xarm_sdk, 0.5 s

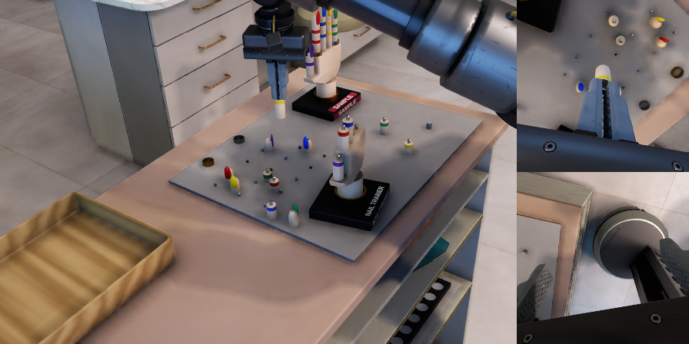R 400 -221 260, 0 0 -100, -68 -73 0, 110. L 550 335 198, 1 1 -100, 72 70 1, 4. Camera -331 851 708, 74 -38 -56, -51 -86 -8
right.set_servo_cartesian([399.6, -220.7, 260.1, -180.0, 0.1, -42.8])
right.set_gripper_position(850)
left.set_servo_cartesian([549.7, 334.9, 198.5, 179.4, 0.1, 134.1])
left.set_gripper_position(33)

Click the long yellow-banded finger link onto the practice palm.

right.set_servo_cartesian([399.7, -220.5, 260.4, -180.0, 0.0, -42.8])
left.set_servo_cartesian([441.0, 296.0, 241.0, 179.9, -0.2, 134.1])
left.set_gripper_position(0)
